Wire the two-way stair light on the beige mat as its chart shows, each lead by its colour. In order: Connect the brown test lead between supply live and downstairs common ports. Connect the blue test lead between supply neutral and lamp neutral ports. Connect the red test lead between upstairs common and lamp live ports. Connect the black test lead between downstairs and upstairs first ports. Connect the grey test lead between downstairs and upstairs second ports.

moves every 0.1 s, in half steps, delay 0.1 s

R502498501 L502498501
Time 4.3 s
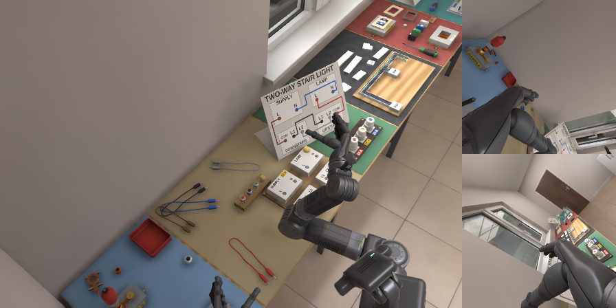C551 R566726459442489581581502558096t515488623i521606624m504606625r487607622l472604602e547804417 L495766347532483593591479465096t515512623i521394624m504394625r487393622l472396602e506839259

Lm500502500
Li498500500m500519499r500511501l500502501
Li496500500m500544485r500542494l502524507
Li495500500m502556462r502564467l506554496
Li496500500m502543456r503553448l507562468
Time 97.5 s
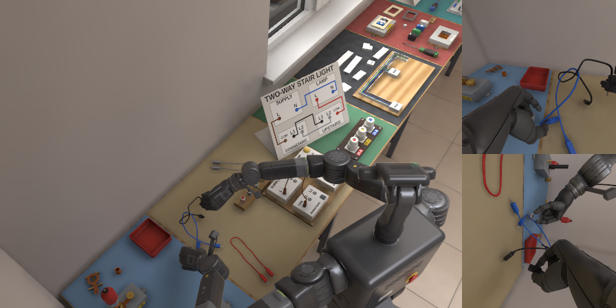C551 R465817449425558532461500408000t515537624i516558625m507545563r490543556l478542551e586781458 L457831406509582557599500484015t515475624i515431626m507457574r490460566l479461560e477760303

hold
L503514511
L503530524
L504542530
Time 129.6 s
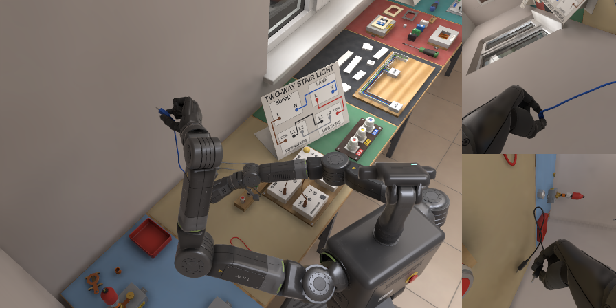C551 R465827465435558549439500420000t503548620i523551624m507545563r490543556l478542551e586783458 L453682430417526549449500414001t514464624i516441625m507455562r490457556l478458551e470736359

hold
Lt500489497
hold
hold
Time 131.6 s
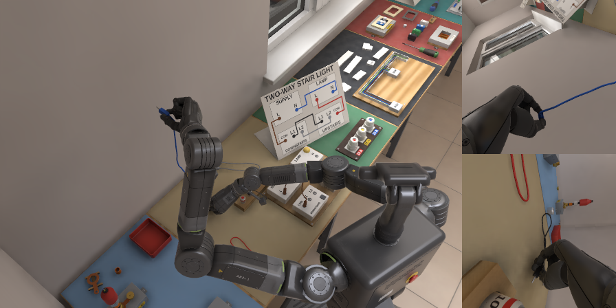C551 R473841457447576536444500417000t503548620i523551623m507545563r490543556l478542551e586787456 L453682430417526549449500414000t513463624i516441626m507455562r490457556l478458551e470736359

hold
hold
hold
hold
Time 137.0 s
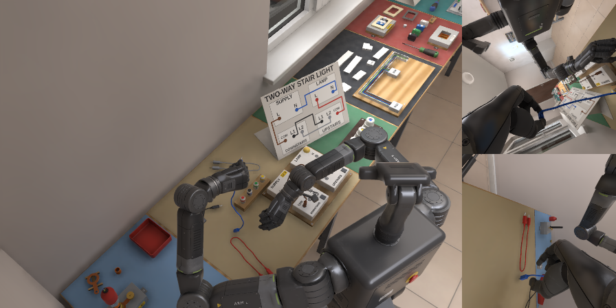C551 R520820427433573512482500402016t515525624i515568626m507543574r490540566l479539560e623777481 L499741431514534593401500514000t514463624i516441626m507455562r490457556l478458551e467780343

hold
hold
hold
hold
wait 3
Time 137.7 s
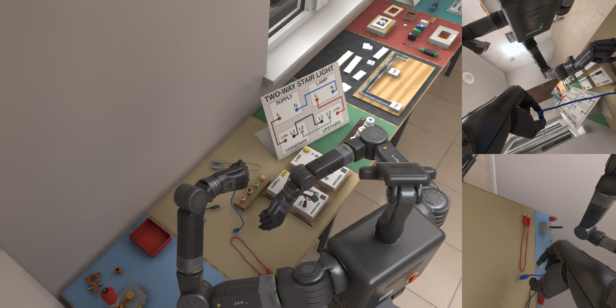C551 R520820427433573512482500402016t515525624i515568626m507543574r490540566l479539560e623777481 L499741431514534593401500514000t514463624i516441625m507455562r490457556l478458551e467780343

hold
hold
hold
hold
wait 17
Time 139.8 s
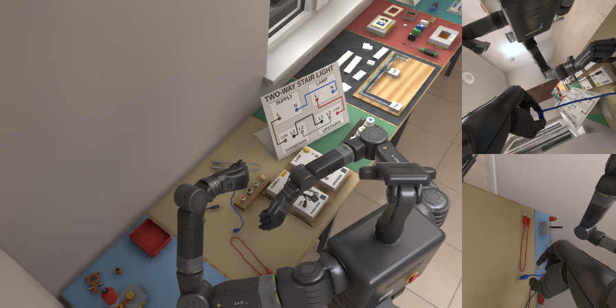C551 R520820427433573512482500402016t515525624i515568626m507543574r490540566l479539560e623777481 L499741431514534593401500514000t514463624i516441625m507455562r490457556l478458551e467780343

hold
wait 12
Lt502491498
hold
hold
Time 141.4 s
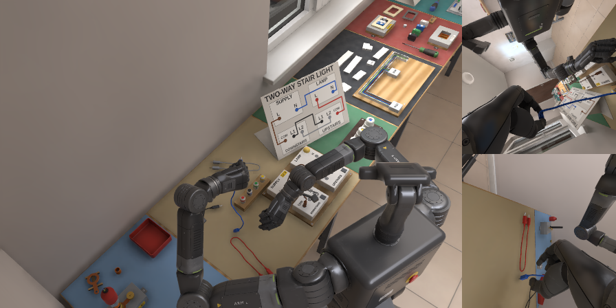C551 R520820427433573512482500402016t515525624i515568626m507543574r490540566l479539560e623777481 L499741431514534593401500514000t514463624i516441625m507455562r490457556l478458551e467780343

hold
hold
hold
hold
hold
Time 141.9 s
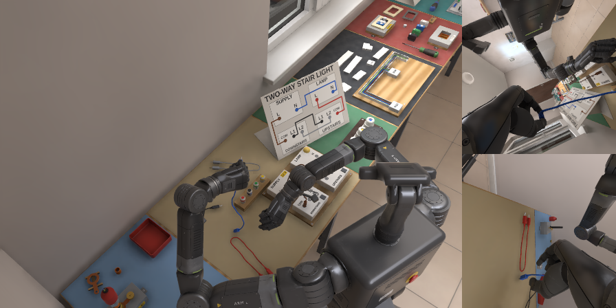C551 R520820427433573512482500402016t515525624i515568626m507543574r490540566l479539560e623777481 L499741431514534593401500514000t515464625i516441625m507455562r490457556l478458551e467780343

L488496499
R500498500 L474492496
R484500504500494500500 L464490496
R464504508500486500500 L464490496
R441508516500476500500 L464492496
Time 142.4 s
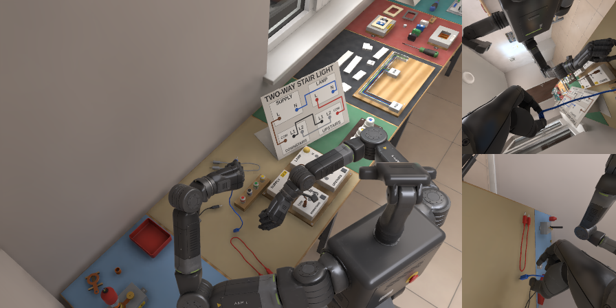C551 R519820428433573512483500401016t515525624i515568626m507543574r490540566l479539560e622777481 L494740430514534593401500514000t515464625i516441625m507455562r490457556l478458551e467779343

R428510518500470500500 L464492496
R433512514500472500500 L464492496
R450512506499480502500 L466492496499498502500
R476508503 L480494496
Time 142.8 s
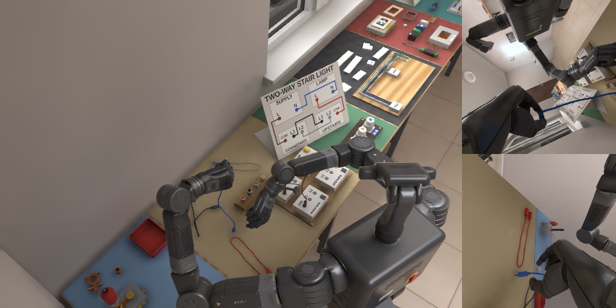C551 R506823430432573499500500400016t515525624i515568626m507543574r490540566l479539560e610784475 L486739430514534593401501514000t515464625i516441625m507455562r490457556l478458551e466778344

R493502502
R502498501502500501500 L504496499
hold
R502498499
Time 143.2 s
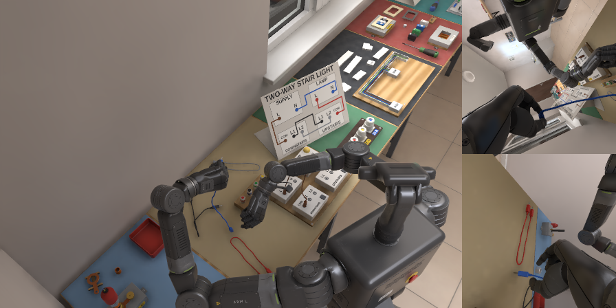C551 R502824431432573497504500400016t515525624i515568626m507543574r490540566l479539560e607786472 L483739429513535593401500514000t515464625i516441625m507455562r490457556l478458551e466778345

hold
Lt500490497
hold
R498502499502498501500
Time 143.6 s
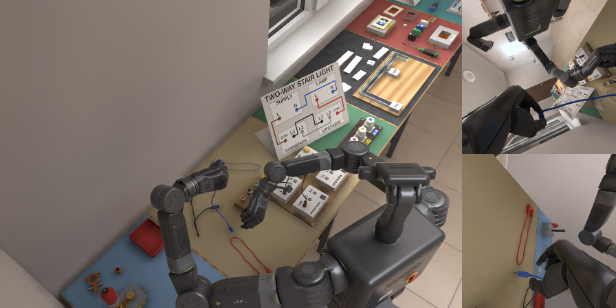C551 R502824431432573497505500400016t515525624i515568626m507543574r490540566l479539560e606786472 L483739429513535593401500514000t515463624i516441625m507455562r490457556l478458551e466778345

R481520494513492500500
R465538490519486499500e446492470
R456546487521486498500e439494461
R459542492517490499500
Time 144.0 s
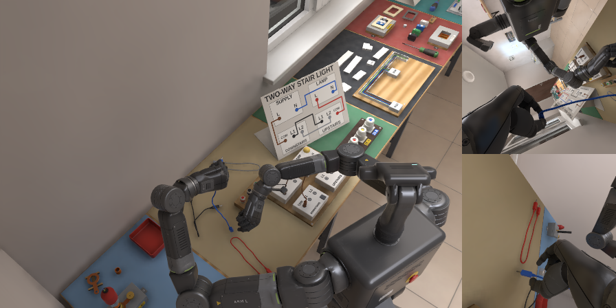C551 R498829430432574499511508401016t515525624i515568626m507543574r490540566l479539560e602785469 L483739429513535593401500514000t514463624i516441625m507455562r490457556l478458551e466778345

R470534495
R482522499504498501500
R492512500
R496504501
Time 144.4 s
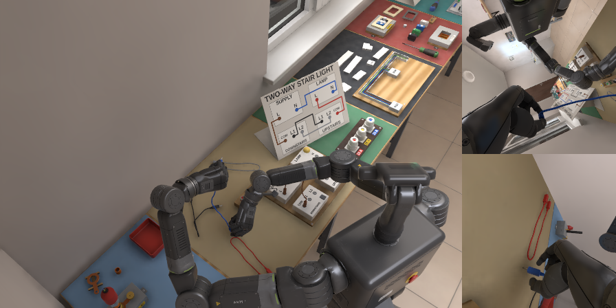C551 R491836429433574501514514402016t515525624i515568626m507543574r490540566l479539560e594786463 L483739429513535593401500514000t514463624i516441625m507455562r490457556l478458551e466778345

R498500499
hold
R502498499
hold
hold
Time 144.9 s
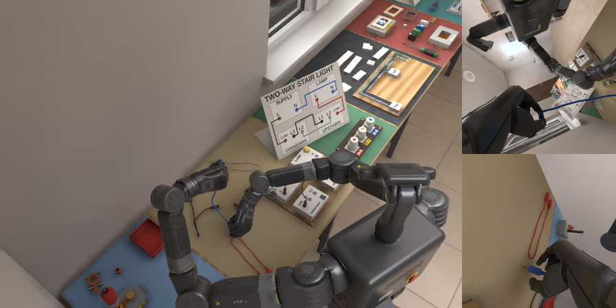C551 R491836429432574501514514402016t515525624i515568626m507543574r490540566l479539560e593787462 L483739429513535593401500514000t514463624i516441625m507455562r490457556l478458551e466778345

hold
Rt500504501i501494500
hold
Rt500504500i501494500
Rt499506500i500494500
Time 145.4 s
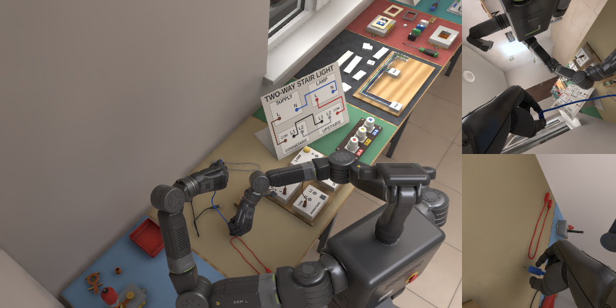C551 R491836429432574501514514402011t515528625i516564626m507543574r490540566l479539560e593787462 L483739429513535593401500514000t514463624i516441625m507455562r490457556l478458551e466778345

Rt500506500i500494500
Rt500505500i500494500
Rt500506500i501493500
Rt500503499i501496499
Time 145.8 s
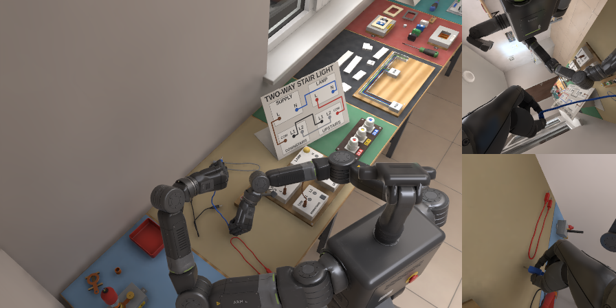C551 R491836429432574501514514402003t515533625i516558626m507543574r490540566l479539560e593787462 L483739429513535593401500514000t514463624i516441625m507455562r490457556l478458551e466778345

Rt501510497i502490496m500500499r500500499l500500499
Rt502516494i503484493m500500497r500500497l500500497
Rt502520493i503482492l501500497
Rm500500497r500500497
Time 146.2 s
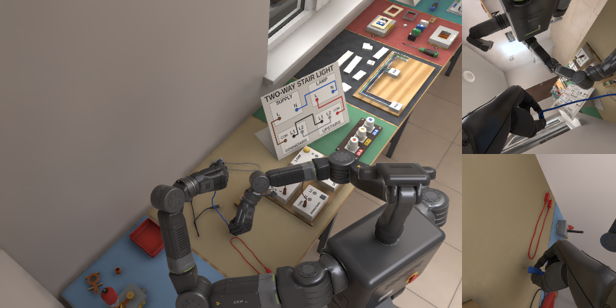C551 R491836429432574501514514402000t515535624i517556626m507544572r490540564l479539558e593787462 L483739429513535593401500514000t514463624i516441625m507455562r490457556l478458551e466778345

Ri503482492m500500497r500500497l501501497
Rm500500497
Rt503519493m500500497r500500497
Rm500500497r500501497l500500498
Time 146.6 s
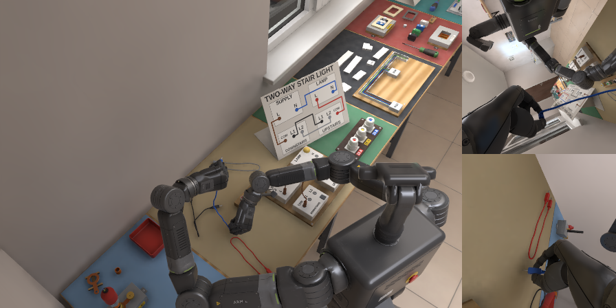C551 R491836429432574501514514402000t513535624i519555625m507544568r490540561l479540555e593787462 L483739429513535593401500514000t514463624i516441625m507455562r490457556l478458551e466778345

hold
Rt506518494m500500497r500501497l500500498
hold
hold
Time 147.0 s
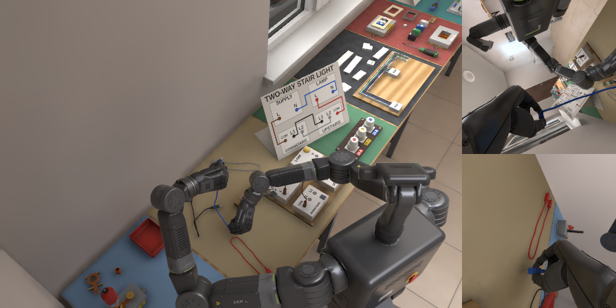C551 R491836429432574501514514402000t514535624i520556626m507544565r490541558l479540552e593787462 L483739429513535593401500514000t514463624i516441625m507455562r490457556l478458551e466778345

Rt506519493m500501498r500501499l500501499
hold
hold
Rt506519493r499501499l500501499
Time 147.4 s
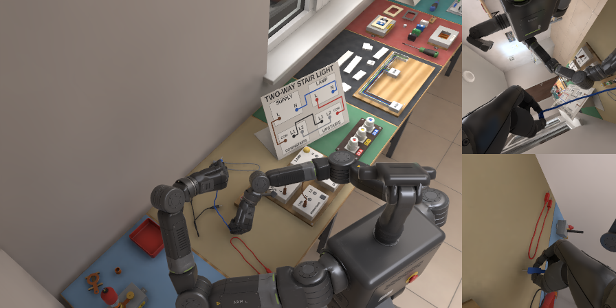C551 R491836429432574501514514402000t515535624i520556626m507545563r490542557l478541551e593787462 L483739429513535593401500514000t514463624i516441625m507455562r490457556l478458551e466778345

hold
hold
hold
hold
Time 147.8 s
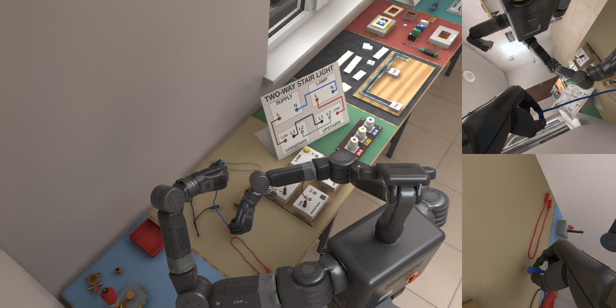C551 R491836429432574501514514402000t516535624i520556626m507545563r490542556l478542551e593787462 L483739429513535593401500514000t514463624i516441625m507455562r490457556l478458551e466778345

Rt506519493i499481492r500501500
hold
Rt506519493i501482493
Rt504519493i503483494
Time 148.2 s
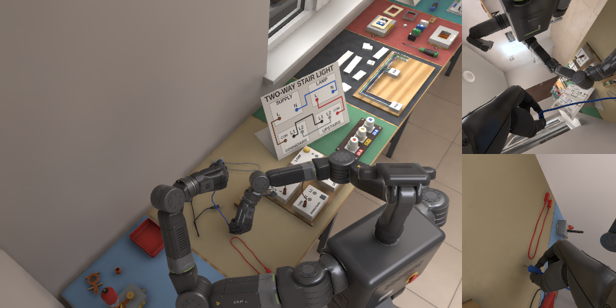C551 R491836429432574501514514402000t519535625i516556625m507545563r490543556l478542551e593787462 L483739429513535593401500514000t514463624i516441625m507455562r490457556l478458551e466778345

hold
hold
Rt501518494i503482493
hold
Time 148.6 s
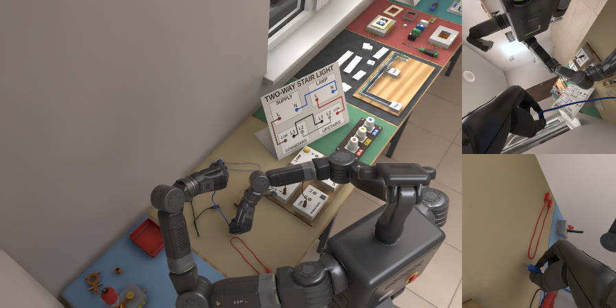C551 R491836429432574501514514402000t520535624i516556626m507545563r490543556l478542551e593787462 L483739429513535593401500514000t514463624i516441625m507455562r490457556l478458551e466778345

hold
Rt500518493 Lt502489496i501509497
hold
hold
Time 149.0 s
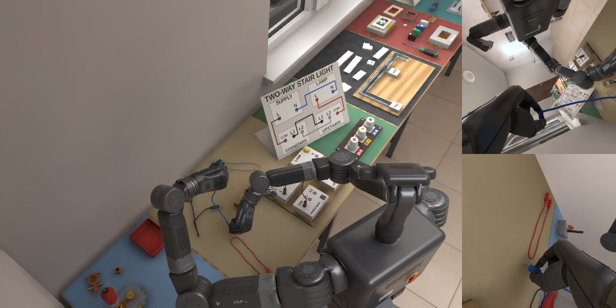C551 R491836429432574501514514402000t519535625i516556626m507545563r490543556l478542551e593787462 L483739429513535593401500514000t514463624i516441625m507455562r490457556l478458551e466778345

hold
Lt501491497i502511497
hold
Rt499518494i503481492
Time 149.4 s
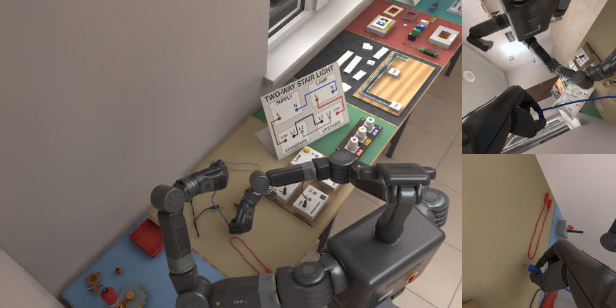C551 R491836429432574501514514402000t519535624i516556626m507545563r490543556l478542551e593787462 L483739429513535593401500514000t515462624i516440626m507455562r490457556l478458551e466778345

hold
hold
hold
hold
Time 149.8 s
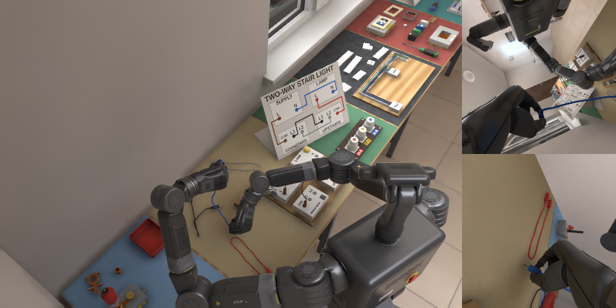C551 R491836429432574501514514402000t518535625i516556626m507545563r490543556l478542551e593787462 L483739429513535593401500514000t515463624i516440626m507455562r490457556l478458551e466778345

hold
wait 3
Rt499518493
hold
hold
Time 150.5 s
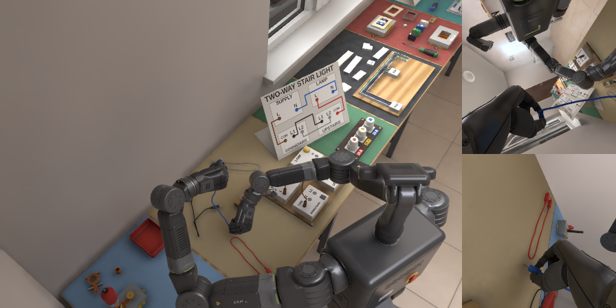C551 R491836429432574501514514402000t518535625i516556626m507545563r490543556l478542551e593787462 L483739429513535593401500514000t515462624i516440626m507455562r490457556l478458551e466778345

hold
Le499490483
L504496499e497470462
Le497462453
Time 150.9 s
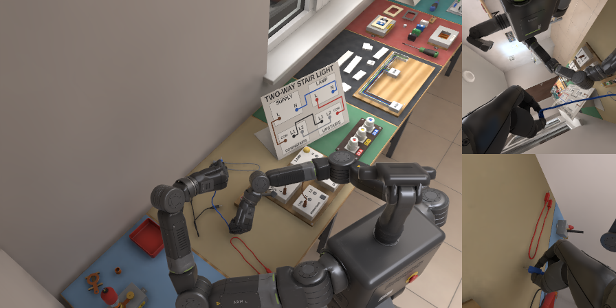C551 R491836429432574501514514402000t515535624i516556626m507545563r490543556l478542551e593787462 L483739429513535593401500514000t515462624i516440626m507455562r490457556l478458551e466777344

Le499460454
Le500460456
Le502464465
Le503468470
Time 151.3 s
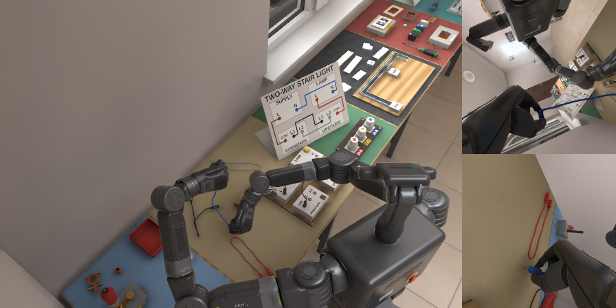C551 R491836429432574501514514402000t515535624i516556626m507545563r490543556l478542551e593787462 L484739429513535593401500514000t515462624i516440626m507455562r490457556l478458551e466769335

Le504468474
Le504470474
Le504474478
Le503478482
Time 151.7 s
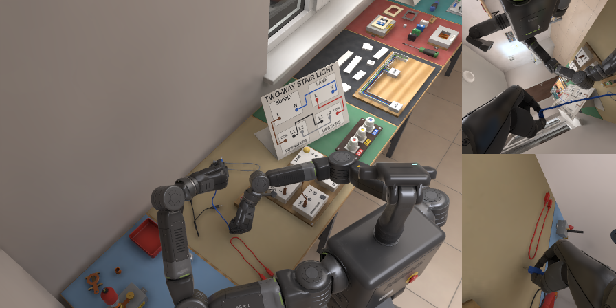C551 R491836429432574501514514402000t515535624i516556626m507545563r490543556l478542551e593787462 L483739429513535593401500514000t515462624i516440626m507455562r490457556l478458551e467763330

hold
hold
hold
hold
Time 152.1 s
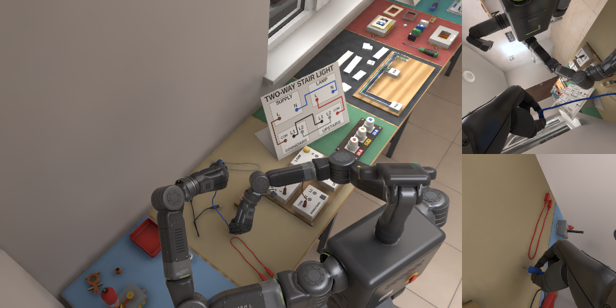C551 R491836429432574501514514402000t515535624i516556626m507545563r490543556l478542551e593787462 L483739429513535593401500514000t515462624i516440626m507455562r490457556l478458551e467760328

Lt500492498i502512496
R508494500 L499508496
R520486504498504501500 L489526488498502501500
R533478510496506505500 L478548481494502500500
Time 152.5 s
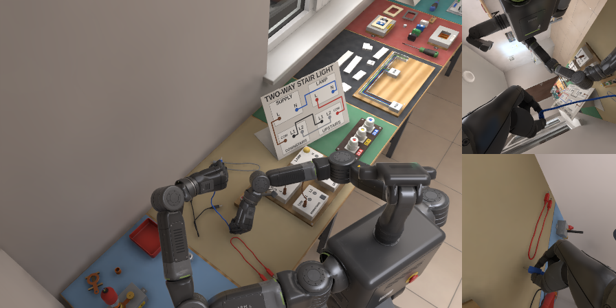C551 R491836429432574501514514402000t515535624i516556626m507545563r490543556l478542551e593787462 L483740429513535593401500514000t514463624i517441626m507455562r490457556l478458551e467760328

R542470513496506507500 L471562477491502502500
R548466514498508508500 L468572474489504503500
R550462515496508507500e555482541 L467582471489504503500t502490497i501510497
R554458516496510507500e559480540 L469590472489504503500e509500469
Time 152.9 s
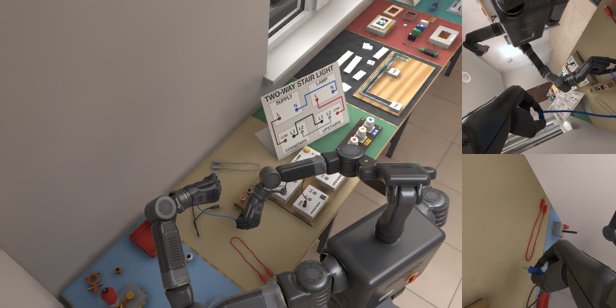C551 R499830432429571503508512401000t515535624i516556626m507545563r490543556l478542551e602786469 L477753424514540590401500516000t514464624i517441626m507455562r490457556l478458551e468762323

R556454516496510507500e562480537 L473594471489504503500
R558448517495510509500e565480534 L483596472487504502500
R556444516493510508500 L497602474485504502500
R551440517493510508500 L513606479484504504500
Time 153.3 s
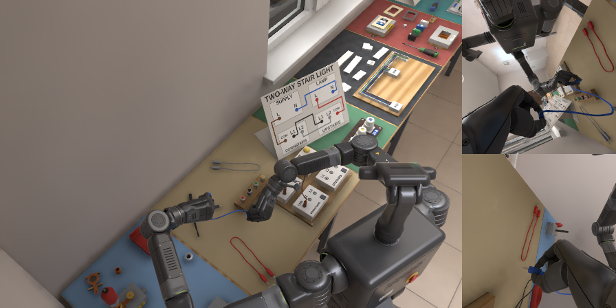C551 R509821435426567506501509400000t515535624i516556626m507545563r490543556l478542551e615782477 L472772419516547587402500519000t514463624i516441626m507455562r490457556l478458551e470762317

R545436516495510509500 L532604484486504504500
R542432514495512509500 L551602490486504504500
R536426513495512509500 L568600497486504504500
R531426509496510507500e538462513 L578596504486504504500t502488496i501513495
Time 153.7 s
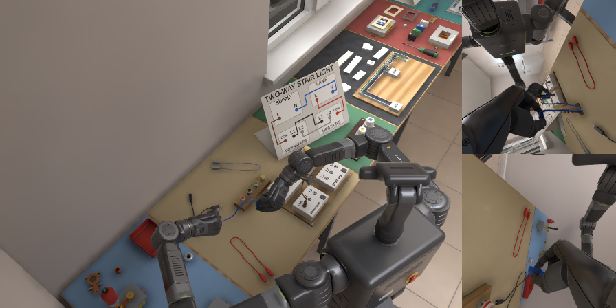C551 R518809438423563509493506400000t515535624i516556626m507545563r490543556l478542551e626778481 L478793416517556581402499521000t514463624i516441626m507455562r490457556l478458551e472763314

R526426510496510507500e532458512 L582594512487504502500t502486495i502515494
R522428509496510507500 L582592518487504502500t502484494i502517493
R519430508496508507500 L576590527487504502500t502482493i503518493
R515432506496506505500 L566586532489504503500t503480492i504520492
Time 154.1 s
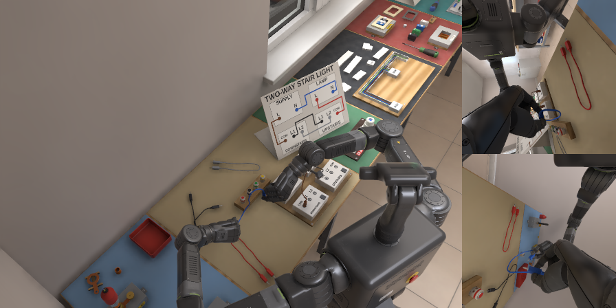C551 R522795440421559513486503401000t515535624i516556626m507545563r490543556l478542551e634771484 L494813419518563575403500524000t514463624i516442625m507455562r490457556l478458551e471766315

R513438506496506505500 L551582538489504501500t503479492i504521491
R511444505 L538576540491504502500e487536557
R511450505 L525570543493502502500e491534560
R510462503 L515562540e494530555
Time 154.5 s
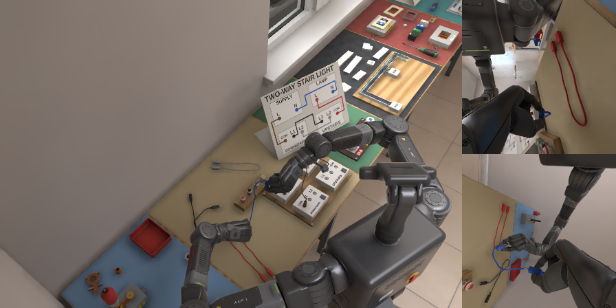C551 R524783441420558515482500402000t515535624i516556626m507545563r490543556l478542551e637766484 L503829426520568571404500526000t512461624i520441626m507455562r490457556l478458551e468774326

R506480502 L509554534498500501500t506481492i499522490
L505540525t507484494i499519492
L504520514t507490497i497513495
R502498499499500502500 Lt507494498i494511496
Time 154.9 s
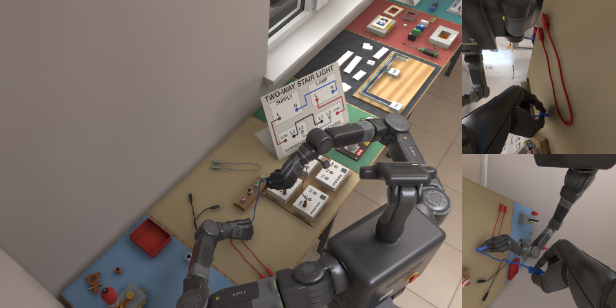C551 R525780442420558514482500402000t515535624i516556626m507545563r490543556l478542551e637763484 L504839432519569569404500527000t512461623i522442626m507455562r490457556l478458551e468779335

Lt507492498i497511496
Li500510496
Lt501490497i501509497
hold
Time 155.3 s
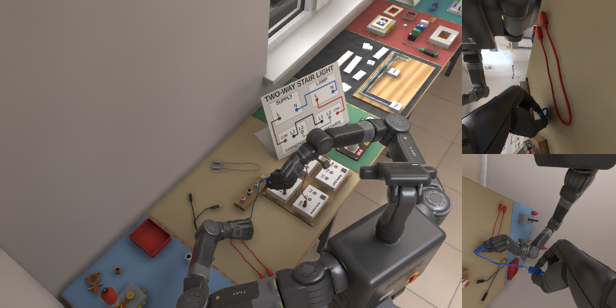C551 R525780442419557514482500402000t515535624i516556626m507545563r490543556l478542551e637764484 L504839432519569569404500527000t518464625i516442625m507455562r490457556l478458551e468780336

L502488501t499492498i501507498
L502472501t499494498i501506498m500500501r499500501
L502458499t499495498i501505498m500500502l501501501
Rt503518494i503481492 L502454499i501505499m500501503r500501502l501501502
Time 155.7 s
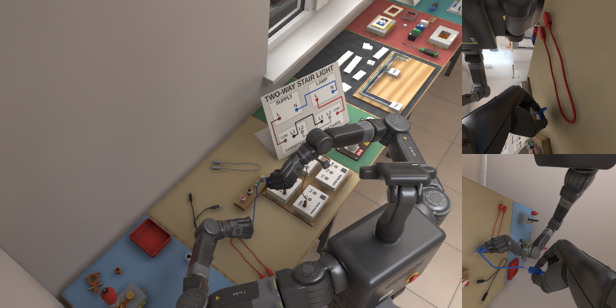C551 R525780442419557514482500402000t515535624i516556626m507545563r490543556l478542551e637764484 L504836433519569570404500526001t517464625i516441626m507455563r490457556l478458551e468779335

L502464499t499496499m500501503r500501503l501501503
Lm499501503
Lr500500502
hold
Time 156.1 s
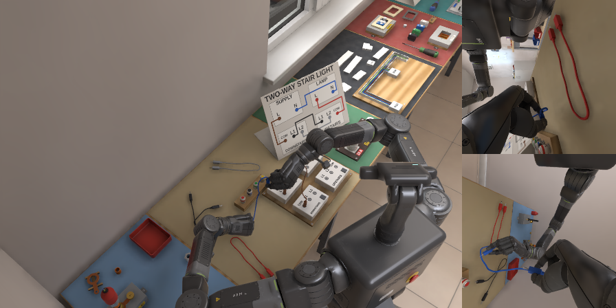C551 R525780442419557514482500402001t515535624i516556626m507545563r490543556l478542551e637764484 L504831432519569569404500527001t516464625i516441626m506456566r490458559l479459554e467777334

hold
R499472502
R496448505e490468499
R492426506
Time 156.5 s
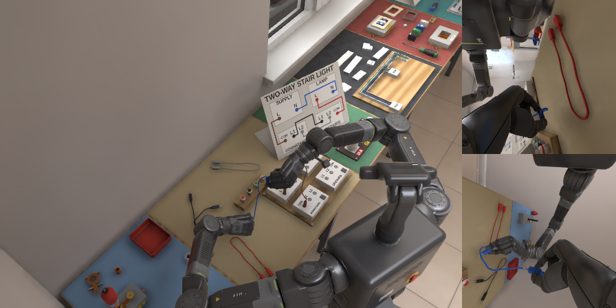C551 R524777442419557514482500402001t515535624i516556626m507545563r490543556l478542551e637763485 L504831432519569569404500527001t516464625i516441626m506457567r490458560l479459554e467777334

R492422506 L502496499
R492422506
R494430507
R494438507
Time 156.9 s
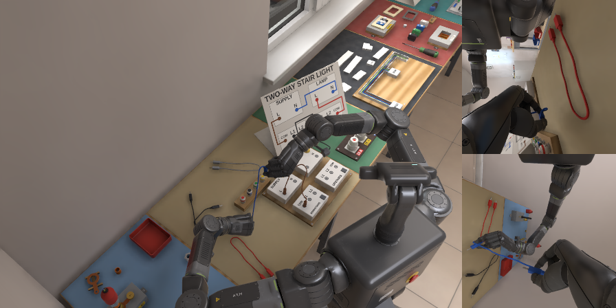C551 R522763444419557514483500402000t515535624i516556626m507545563r490543556l478542551e634756484 L504831432519569570404500527001t516464625i516441626m506457567r490458560l479459554e467777334

R496446505
R496450505e489470495
R497458503
R499462504
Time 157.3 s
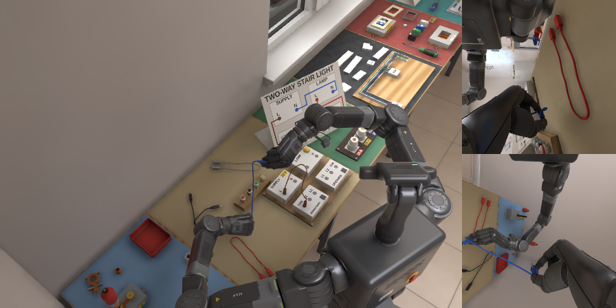C551 R521753445419557514483500402001t516534625i516556626m507545563r490543556l478542551e631751483 L504831432519569569404500527001t516464625i516441626m506457567r490458560l479459554e467777334

R499470502
R502480501
hold
hold
